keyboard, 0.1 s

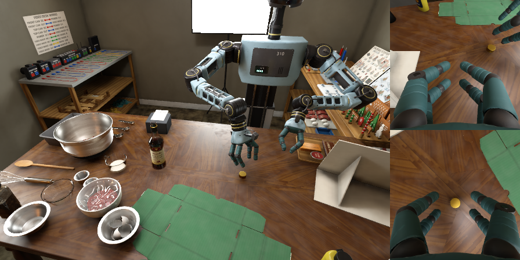R 204 592 648, 24 91 -35, -83 0 -55, 53, tips 19 -35 131, 19 35 131, -19 35 131, -19 -35 131. L 397 582 708, -37 64 -67, -87 0 49, 16, tips 18 16 131, 19 -16 131, -19 -16 131, -19 16 131. Base. Camera 1581, -1 56 83, 100 1 0

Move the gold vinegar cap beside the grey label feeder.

R> d1 f15 s2 x9 thumb 0 -2 0 index 0 1 0 middle 0 1 0 ring 0 -1 0
